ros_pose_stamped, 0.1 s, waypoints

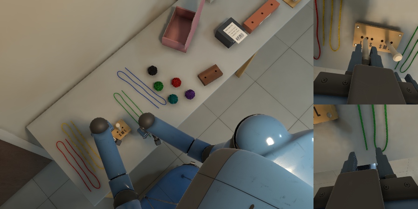R 425 -123 866, 1 0 -100, -1 -100 0, 42. L 545 44 937, 8 1 -100, 1 -100 -1, 19. Base. Camera 156 73 2366, 22 -21 -95, -69 -72 0
right_pose: {position: {x: 0.4248, y: -0.1227, z: 0.8660}, orientation: {x: 1.000, y: -0.004, z: 0.004, w: 0.002}}
right_gripper: {position: 0.0424}
left_pose: {position: {x: 0.5446, y: 0.0442, z: 0.9370}, orientation: {x: -0.999, y: -0.003, z: -0.042, w: 0.003}}
left_gripper: {position: 0.0194}
base: {forward: 0.0000, left: 0.0000, turn_left: 0.000}

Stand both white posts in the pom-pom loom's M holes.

right_pose: {position: {x: 0.4254, y: -0.1218, z: 0.8668}, orientation: {x: 1.000, y: -0.004, z: 0.004, w: 0.002}}
left_pose: {position: {x: 0.5428, y: 0.0404, z: 0.9320}, orientation: {x: -0.999, y: 0.004, z: -0.039, w: 0.001}}
left_gripper: {position: 0.0000}
base: {forward: -0.0001, left: -0.0002, turn_left: 0.000}
